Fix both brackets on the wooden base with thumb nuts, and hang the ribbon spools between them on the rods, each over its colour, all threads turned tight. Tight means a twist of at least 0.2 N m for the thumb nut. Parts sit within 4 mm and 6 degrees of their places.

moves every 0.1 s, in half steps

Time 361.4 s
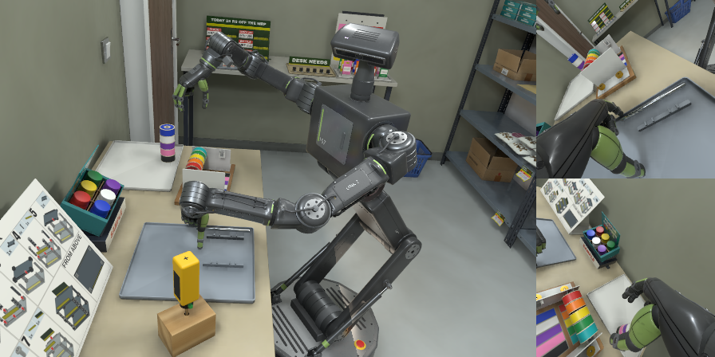C530 R450630589500600500411500454064t515507625i523586626m507586625r490541565l478539559e496613665 L469693497500600500512500401064t515505624i515396622m506457574r490460566l479461559e542651472

L504494498491500499500i501504503
L503490495485500497500i501507504
L502486494478500498500i500505502
L502486494473500497500i500503501
L502486494473500497500
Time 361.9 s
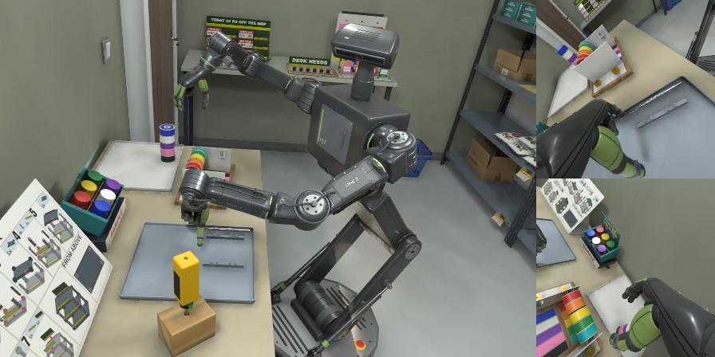C530 R450630589500600499411500454064t515507625i523586626m507586625r490541565l478539559e496613665 L469690496502599484512484402062t515505624i515400625m506457574r490460566l479461559e541648472

L502488494473500497500
L502490494473500497500
L503490495472500496500
L503490495479500499500
L500484496
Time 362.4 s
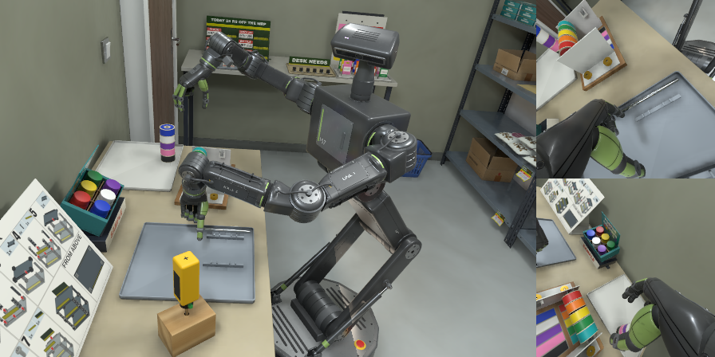C530 R450630589500600499411500454064t515507625i523586626m507586625r490541565l478539559e496613665 L469688494504592462511462408062t515506624i515401626m506457574r490460566l479461559e538643474

L502482497
L504484505500500500500i500499500
L504488512
L502494518
L502498518
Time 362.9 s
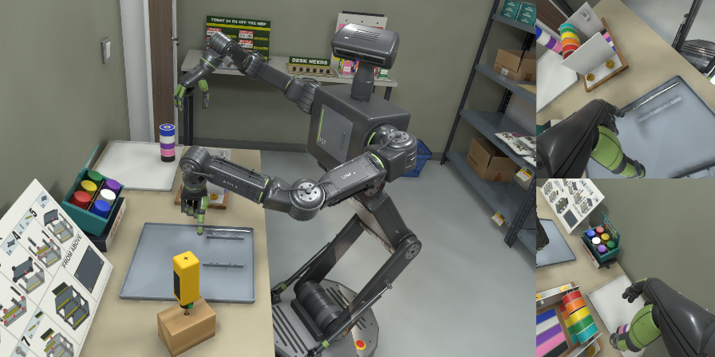C530 R450630589500600500411500454064t515507625i523586626m507586625r490541565l478539559e496613665 L469685496504592461511461409062t515506624i515400626m506457574r490460566l479461559e537642474

L503500514
L503500507
hold
hold
hold
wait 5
